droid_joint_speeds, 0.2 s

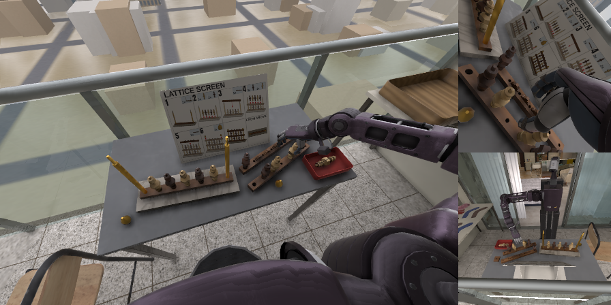R joints 91 86 -112 111 95 -35 -21, 417 -317 144, 0 0 -100, 78 62 1, 48, tips 12 10 104, 18 72 105, 3 69 105, -11 64 103, -23 62 92. Torso joints 712. Base. Head -15 54. Camera 120 -22 623, 56 -14 -81, -25 -97 0

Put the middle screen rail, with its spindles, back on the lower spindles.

[0.00, 0.01, 0.00, 0.00, 0.02, 0.00, -0.03, 0.40, 0.000, 0.000, 0.000, 0.000, 0.000, 0.000, 0.000, 0.000, 0.000, 0.000, 0.000, 0.000, 0.000, 0.000, 0.000, 0.000, 0.000, 0.000, 0.00, 0.00, 0.00]
